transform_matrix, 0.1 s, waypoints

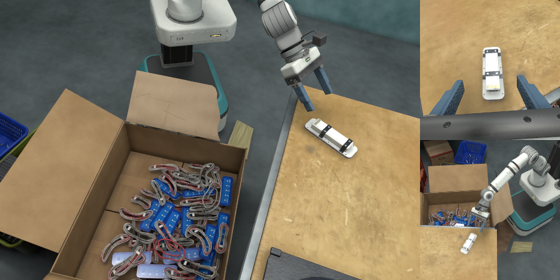R 811 204 899, 64 42 -64, 54 -84 0, 80. Camera 1317 -263 1498, -57 20 -80, 24 97 7
matrix: 0.539 0.542 0.644 0.811 0.346 -0.840 0.417 0.204 0.768 -0.002 -0.641 0.899; gripper: 0.080

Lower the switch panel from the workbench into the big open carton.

matrix: 0.538 0.543 0.645 0.828 0.347 -0.840 0.417 0.215 0.768 -0.001 -0.640 0.884
